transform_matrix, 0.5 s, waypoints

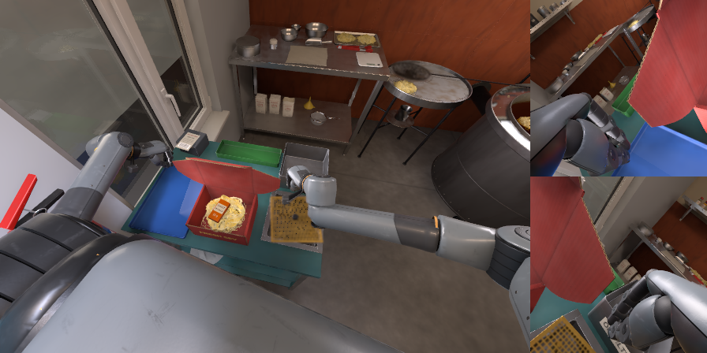R 508 77 189, 10 7 -99, 82 56 12, 0, tips 17 42 124, 24 54 125, 6 53 125, -13 57 121. L 427 565 191, 9 -2 -100, -96 26 -10, 0, tips 17 -40 124, 24 -52 125, 6 -50 124, -13 -51 121. Base. Head 22 55. Camera 117 27 798, 53 21 -82, 37 -93 0
right matrix: -0.561 0.822 0.099 0.508 0.828 0.556 0.070 0.077 0.003 0.121 -0.993 0.189; gripper: 0.000; thumb: 0.017 0.042 0.124; index: 0.024 0.054 0.125; middle: 0.006 0.053 0.125; ring: -0.013 0.057 0.121
left matrix: -0.260 -0.961 0.093 0.427 -0.966 0.260 -0.019 0.565 -0.006 -0.095 -0.995 0.191; gripper: 0.000; thumb: 0.017 -0.040 0.124; index: 0.024 -0.052 0.125; middle: 0.006 -0.050 0.124; ring: -0.013 -0.051 0.121
base: 0.000 0.000 0.000
head: 0.382 0.959

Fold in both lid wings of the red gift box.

right matrix: -0.560 0.826 0.065 0.513 0.828 0.558 0.046 0.080 0.002 0.080 -0.997 0.185; thumb: 0.019 0.059 0.116; index: 0.023 0.046 0.120; middle: 0.006 0.049 0.122; ring: -0.013 0.051 0.121
left matrix: -0.260 -0.961 0.093 0.427 -0.966 0.259 -0.020 0.565 -0.005 -0.095 -0.995 0.191; gripper: 0.001; thumb: 0.018 -0.043 0.123; index: 0.024 -0.049 0.124; ring: -0.012 -0.051 0.121
